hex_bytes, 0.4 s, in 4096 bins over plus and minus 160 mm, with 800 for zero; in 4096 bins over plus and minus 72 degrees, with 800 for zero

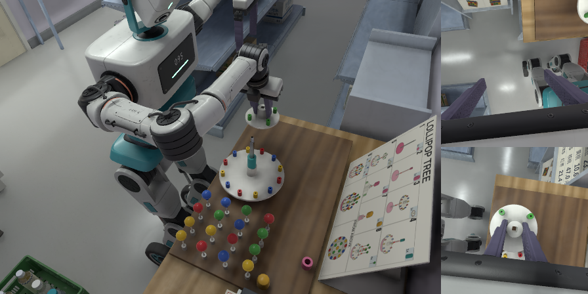R 96 659 769, 16 94 31, 89 0 -45, 31. L 60 565 1052, 0 100 0, -40 0 -92, 128. Base. Camera 823, -4 73 68, 100 6 0

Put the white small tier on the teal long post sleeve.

6278AB3BB800800800D27800800800800800800000800800800
